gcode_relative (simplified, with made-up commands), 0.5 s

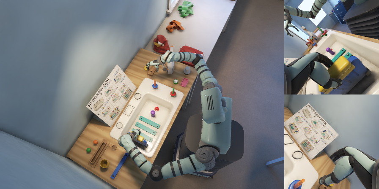R 528 -357 334, 11 8 -99, 99 -8 10, 60, tips 12 3 105, 18 76 106, 3 76 106. L 542 140 155, -3 0 -100, 26 96 0, 40, tips 13 -11 104, 18 -63 105, 4 -63 105. Base. Camera 299 498 1597, 18 -44 -88, -97 -24 -8

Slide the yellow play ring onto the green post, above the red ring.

T1 G91 G1 X19.7 Y-34.3 Z-38.8 A4.7 B-2.7 C-19.6 S60.2
T2 G91 G1 X-26.1 Y-48.7 Z55.2 A-0.2 B-0.7 C0.1 S49.4
T2 M100 (thumb) -0.1 -1.8 0.5
T2 M100 (index) 0.0 -0.5 0.1
T2 M100 (middle) 0.0 -1.9 0.0
